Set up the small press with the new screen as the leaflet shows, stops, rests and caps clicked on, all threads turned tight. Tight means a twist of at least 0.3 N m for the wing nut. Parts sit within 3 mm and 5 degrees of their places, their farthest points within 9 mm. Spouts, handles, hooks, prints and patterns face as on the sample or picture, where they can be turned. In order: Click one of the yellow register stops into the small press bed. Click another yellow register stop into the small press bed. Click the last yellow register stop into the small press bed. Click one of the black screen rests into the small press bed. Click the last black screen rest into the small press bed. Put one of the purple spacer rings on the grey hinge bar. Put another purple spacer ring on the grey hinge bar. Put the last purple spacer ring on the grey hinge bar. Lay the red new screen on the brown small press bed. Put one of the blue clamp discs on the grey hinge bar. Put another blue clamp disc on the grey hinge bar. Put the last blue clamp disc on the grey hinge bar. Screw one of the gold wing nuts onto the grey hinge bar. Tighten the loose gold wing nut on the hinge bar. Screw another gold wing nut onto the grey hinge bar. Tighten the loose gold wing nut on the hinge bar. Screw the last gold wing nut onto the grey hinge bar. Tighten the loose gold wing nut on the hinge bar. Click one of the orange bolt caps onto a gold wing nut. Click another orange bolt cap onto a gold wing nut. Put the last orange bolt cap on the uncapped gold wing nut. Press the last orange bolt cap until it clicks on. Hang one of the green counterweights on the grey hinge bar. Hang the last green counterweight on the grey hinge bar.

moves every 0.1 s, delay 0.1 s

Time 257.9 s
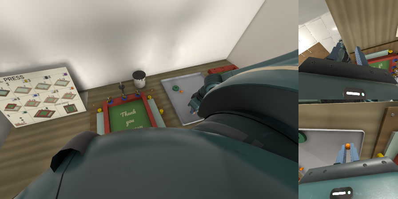C553 R553621315500600500421500439014e612524296 L385586247500600500525500597045e374538173 E469553

R439488510499458500500
R438491510499456500500
R438492510500455500500e459569539
R439492510500454500500
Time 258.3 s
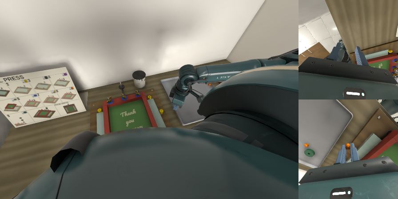C553 R527616320500600500474500403014e601553312 L385586247500600500525500597045e374538173 E469553

R440492510500453500500
R440492509500453500500
R440492509500453500500
R440492509500453500500
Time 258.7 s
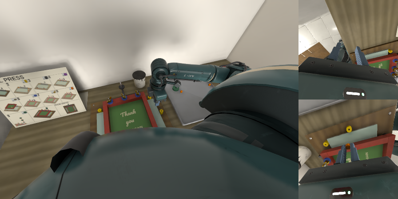C553 R501613324500600500542500409014e576569326 L385586247500600500525500597045e374538173 E469553

R439492509500453500500
R439491509500454500500e440487520
R439491509500454500500
R439491510500456501500
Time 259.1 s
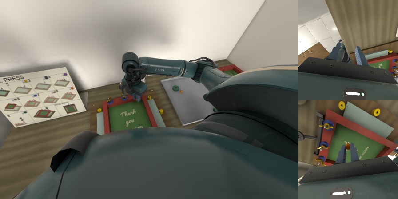C553 R475609329501600500591499457014e549566334 L385586247500600500525500597045e374538173 E469553

R440492509500458501500
R442493509500462500500
R445494509500466500500
R453499507500473501500
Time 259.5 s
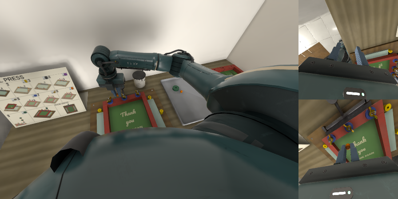C553 R450606333501600500599499513014e524559334 L385586247500600500525500597045e374538173 E469553

R464504506500480501500
R477508504500489501500
R488509502
R496507501
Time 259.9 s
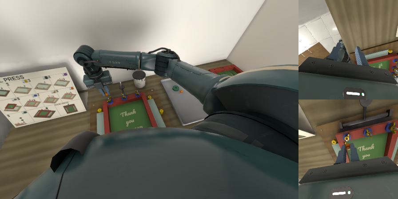C553 R439608334500600500595500532014e514558330 L385586247500600500525500597045e374538173 E469553

hold
hold
hold
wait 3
R500507501
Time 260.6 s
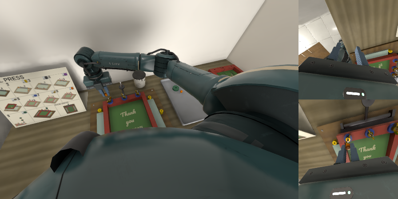C553 R439609334500600500595500532014e514558330 L385586247500600500525500597045e374538173 E469553

R499515501
R499518501
R499517501
R500516500
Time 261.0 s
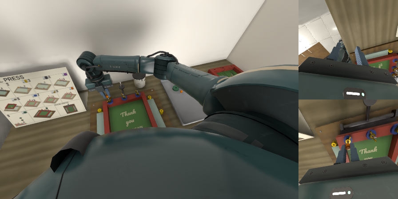C553 R438615335500600500595500531014e513561329 L385586247500600500525500597045e374538173 E469553

R500515500
R500513500
R500515500
R501516500
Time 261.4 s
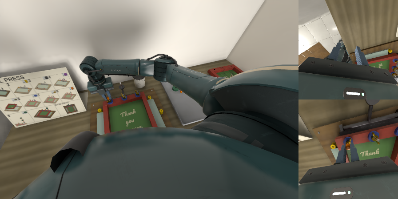C553 R438618336500600501595500532014e513562330 L385586247500600500525500597045e374538174 E469553

hold
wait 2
R501511500
R500506500
R500502500
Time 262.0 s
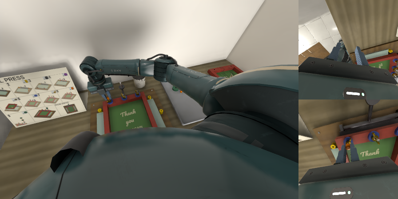C553 R438618335500600500595500532014e513562330 L385586247500600500525500597045e374538173 E469553

R500499500
hold
hold
R500489500
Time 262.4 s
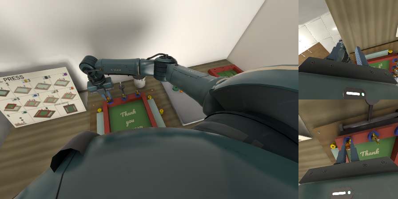C553 R438617335500600500595500532014e513562329 L385586247500600500525500597045e374538173 E469553

R500480500
R500479500
R500485500
R500492500
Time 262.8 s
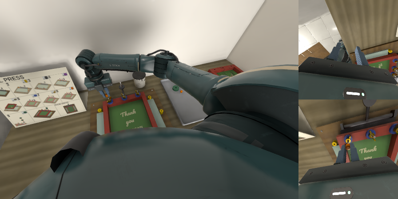C553 R438610335500600500595500532014e514559330 L385586247500600500525500597045e374538173 E469553

hold
R500500500
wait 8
R501508499
R501515499
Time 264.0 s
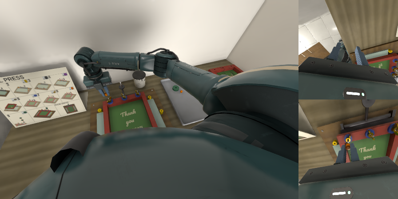C553 R438609335500600500595500532014e514558330 L385586247500600500525500597045e374538173 E469553

R500519500
R500517501
R500516500e500511496
R500515500
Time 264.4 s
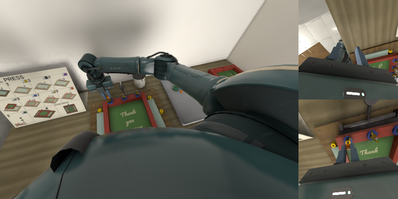C553 R439617335500600500595500532014e514562329 L385586247500600500525500597045e374538173 E469553

R500514500
R500518500
R501519500
hold
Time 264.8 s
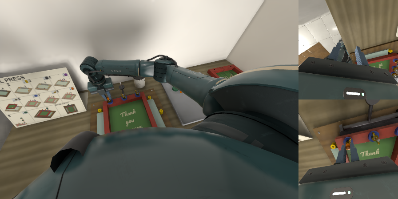C553 R438618336499600501595500532014e513563330 L385586248500600500525500597045e374538174 E469553

hold
hold
R501512500
R501507499
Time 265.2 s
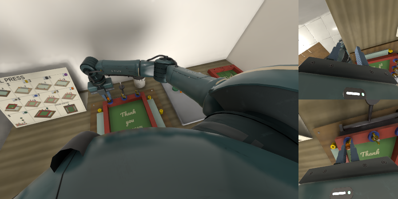C553 R438618335499600501595500532014e513563329 L385586247500600500525500597045e374538174 E469553

R500503499
R500500499
R500499499
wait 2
R500499499500500500514
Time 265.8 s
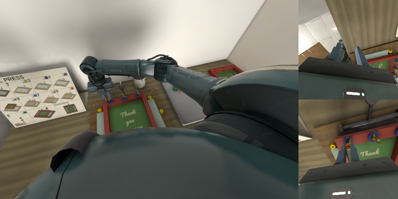C553 R438618335500600500595500531014e514562329 L385586247500600500525500597045e374538173 E469553

hold
hold
hold
hold
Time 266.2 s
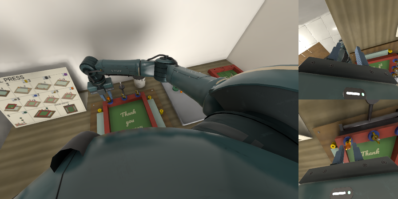C553 R438618335500600500595500531028e514562329 L385586247500600500525500597045e374538173 E469553

hold
R501495500
R501485500500501500500
R512480504500507500500
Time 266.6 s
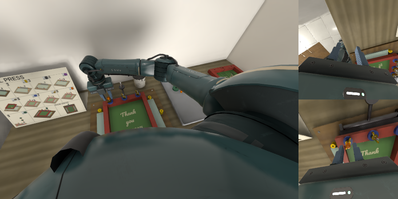C553 R439615334500600500595500531028e514561330 L385586247500600500525500597045e374538173 E469553

R531481510500515500500
R548489514500522500500
R557498516500526500500
R560504516500529500500
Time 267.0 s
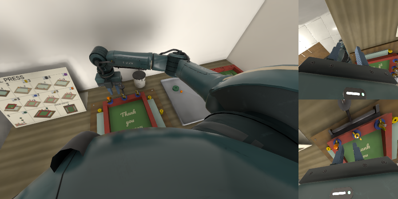C553 R457610340500600501600500502028e532561335 L385586247500600500525500597045e374538173 E469553

R560506517499531500500
R560507517499532500500e557507497
R560507517500533500500
R560506517500534500500
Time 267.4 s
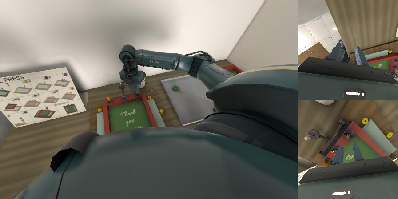C553 R479612346500600500592500462028e551563335 L385586247500600500525500597045e374538173 E469553

R560506517500534500500
R561506517500534499500
R560506517500534499500
R560506517500534500500
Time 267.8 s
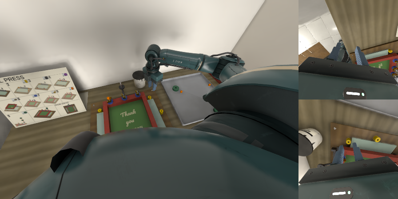C553 R509615354500600500556500417028e579560327 L385586247500600500525500597045e374538173 E469553

R560506517500534500500
R560507517500532500500
R560508517500531500500
R558512516500529500500
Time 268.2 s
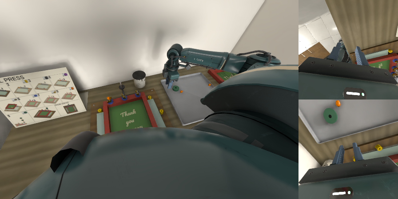C553 R531618360500600500516500401028e592555320 L385586247500600500525500597045e374538173 E469553

R554518515500526500500
R543524512500521500500
R530528508500517500500
R517526504501511500500
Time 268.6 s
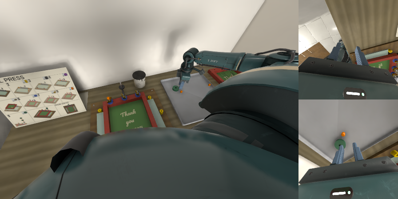C553 R553628366500600499477499403028e601550313 L385586247500600500525500597045e374538173 E469553

R508520502
R502512501500501499500
hold
hold
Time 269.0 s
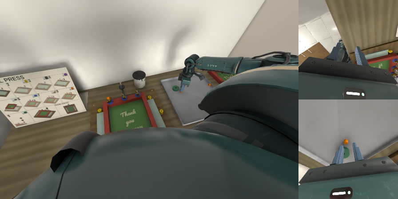C553 R556634367500600500473500404028e601552313 L385586247500600500525500597045e374538173 E469553

hold
R500500500
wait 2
R503504502
R505508503
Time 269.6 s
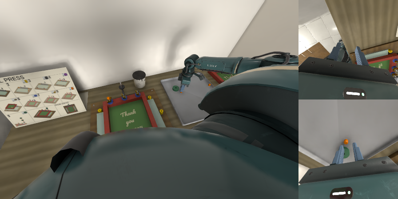C553 R556634367500600500473500404028e601552313 L385586247500600500525500597045e374538173 E469553

R504513502
R502516501
R500515501
R500511500
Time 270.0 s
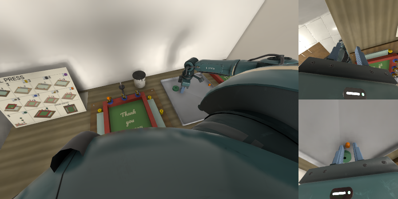C553 R557640368500600500473500404028e600555314 L385586247500600500525500597045e374538173 E469553

R500506500
hold
hold
hold
R500500500500500500472
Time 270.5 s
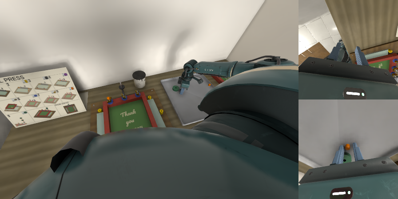C553 R557642368500600500473500404028e599556314 L385586247500600500525500597045e374538173 E469553

hold
hold
hold
hold
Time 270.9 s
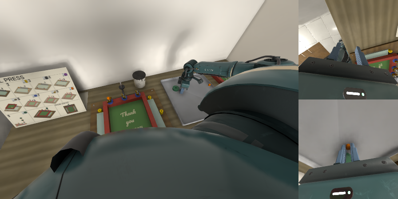C553 R557642368500600500473500404014e599556314 L385586247500600500525500597045e374538173 E469553

hold
R500495500
R500485500
R497472499500495500500
R490459497500488500500
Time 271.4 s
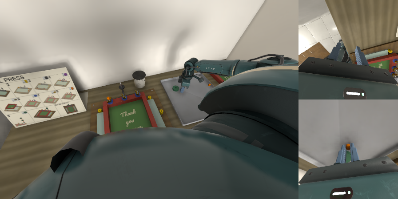C553 R557637368500600500474500404014e600554314 L385586247500600500525500597045e374538173 E469553

R477456494500480500500
R461463489499473500500
R449474486499467500500
R444483485500464500500
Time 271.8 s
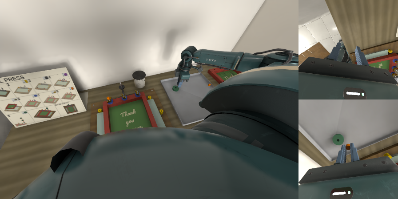C553 R542620364500600500514500401014e598552316 L385586247500600500525500597045e374538173 E469553

R442488485500463500500e472514521
R441489484499462500500
R440489484499461500500
R441490484500460500500
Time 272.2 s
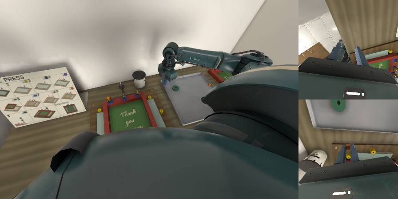C553 R516614357500600500565500424014e585558325 L385586247500600500525500597045e374538173 E469553

R441490484500460500500
R441490484500461500500
R441490485500462500500
R441490484500463500500
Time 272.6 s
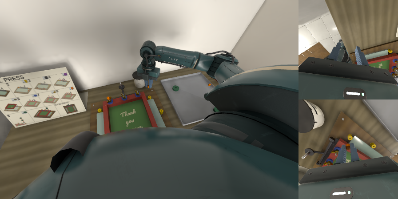C553 R494610351500600500594500467014e570561332 L385586247500600500525500597045e374538173 E469553

R442490484500465500500
R445491485500468500500
R452495487500474500500
R460499489500480501500
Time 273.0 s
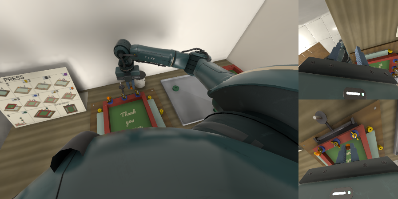C553 R468606344501600500598499520014e542560336 L385586247500600500525500597045e374538173 E469553

R471504492500487501500
R483508496
R493508498500499500500
R498505499
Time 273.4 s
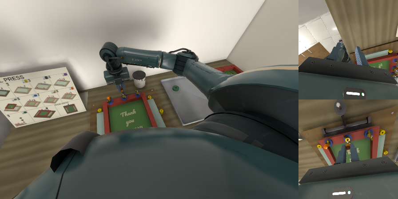C553 R459609342500600500595500532014e534561335 L385586247500600500525500597045e374538173 E469553

hold
hold
hold
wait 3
R500507501
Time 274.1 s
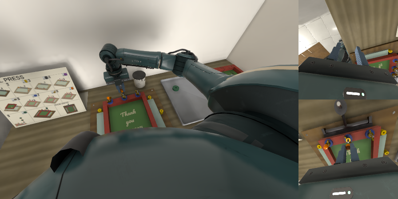C553 R459609342500600500595500532014e534561335 L385586247500600500525500597045e374538173 E469553

R500514501
R500517501
R500516501
R501516500
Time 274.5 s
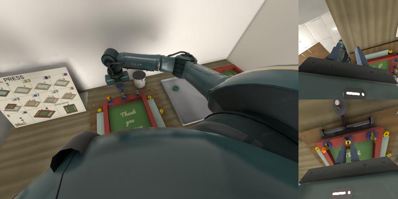C553 R459615342500600500595500531014e534564334 L385586247500600500525500597045e374538173 E469553

R500515500
R500513501
R501515500
R501516500
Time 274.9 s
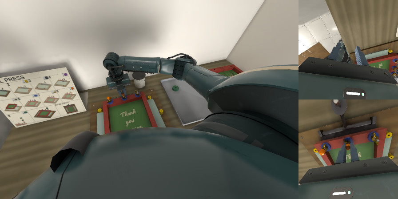C553 R458618343499600501595500532014e534565335 L385586247500600500525500597045e374538174 E469553

hold
hold
R501511500
R501506500
R501502500
